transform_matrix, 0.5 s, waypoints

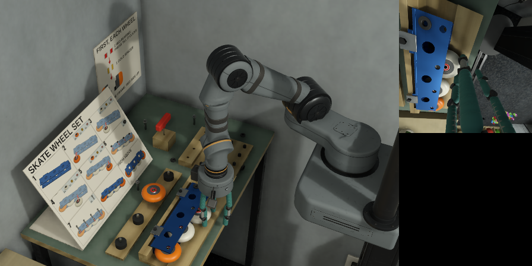R 383 145 37, -1 -1 -100, -49 -87 1, 56. Base. Camera -27 1135 1304, 32 -68 -66, -90 -43 1
matrix: 0.871 -0.492 -0.007 0.383 -0.492 -0.871 -0.009 0.145 -0.001 0.011 -1.000 0.037; gripper: 0.056
base: 0.000 0.000 0.000

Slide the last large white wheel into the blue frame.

matrix: 0.870 -0.493 -0.003 0.394 -0.493 -0.870 -0.009 0.145 0.001 0.009 -1.000 0.037
base: 0.000 0.001 0.000
